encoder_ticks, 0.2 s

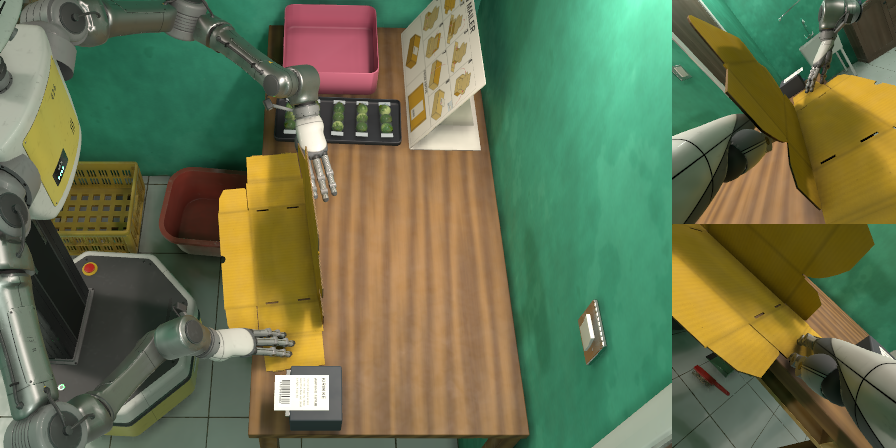R joints 31 68 -82 119 0 -44 80, 483 -270 785, 0 -1 -100, 95 31 0, 42, tips 30 104 102, 28 155 104, 4 169 105, -19 157 105. L joints 32 49 -40 101 88 -49 -40, 616 177 870, 9 -24 -97, -29 92 -25, 39, tips 30 -104 101, 29 -155 104, 5 -165 110, -19 -156 105. Torso joints 783. Base. Camera 668 -899 2418, 1 52 -85, 100 4 4
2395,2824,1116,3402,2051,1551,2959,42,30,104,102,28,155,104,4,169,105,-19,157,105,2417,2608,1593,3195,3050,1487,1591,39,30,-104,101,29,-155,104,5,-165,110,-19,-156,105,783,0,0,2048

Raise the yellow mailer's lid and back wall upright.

2435,2816,1082,3396,2137,1541,2928,27,31,105,101,28,151,109,5,153,122,-18,152,110,2478,2607,1528,3234,2988,1416,1672,40,30,-105,101,29,-155,104,5,-166,111,-19,-156,105,782,0,0,2048
